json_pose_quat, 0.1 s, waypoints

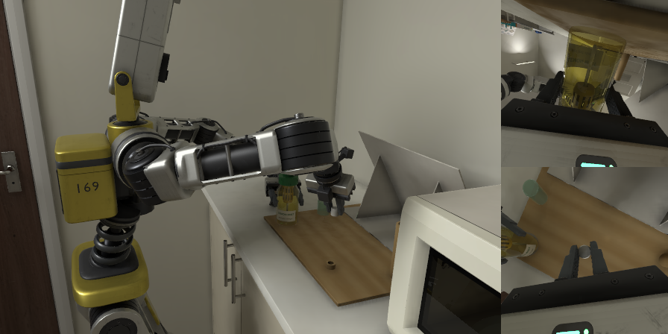R 524 -163 1024, 43 26 -86, 52 -85 0, 21. L 476 1 990, -31 -94 -14, 95 -31 0, 68. Base. Camera -68 -926 1428, 39 87 -30, 91 -41 1
{"right": {"position": [0.524, -0.163, 1.024], "rotation": [0.069, -0.929, -0.263, -0.251], "gripper": 0.021}, "left": {"position": [0.476, 0.001, 0.990], "rotation": [0.385, 0.611, 0.444, -0.531], "gripper": 0.068}, "base": [0.000, 0.000, 0.000]}

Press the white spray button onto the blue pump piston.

{"right": {"position": [0.487, -0.098, 1.087], "rotation": [0.072, -0.928, -0.267, -0.248], "gripper": 0.000}, "left": {"position": [0.476, 0.000, 0.990], "rotation": [0.386, 0.612, 0.442, -0.530], "gripper": 0.058}, "base": [-0.001, 0.000, 0.000]}
